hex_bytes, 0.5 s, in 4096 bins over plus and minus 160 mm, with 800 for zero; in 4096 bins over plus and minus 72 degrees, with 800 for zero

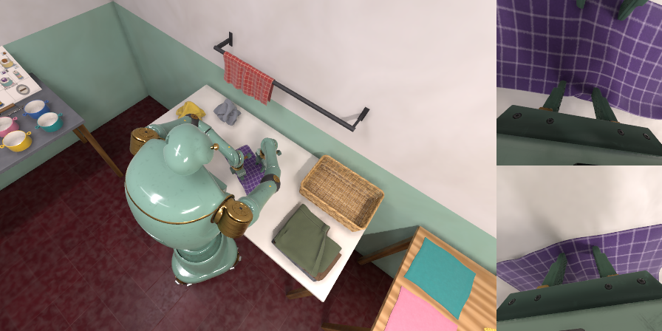R 144 1272 751, -15 99 -8, 45 0 -89, 49. L 25 1273 695, 14 99 7, 46 0 -89, 49. Base. Camera 1288, 5 86 51, 100 -6 0

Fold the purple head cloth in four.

8067FD8398008008008CE7F27F68258008008008D0800800800
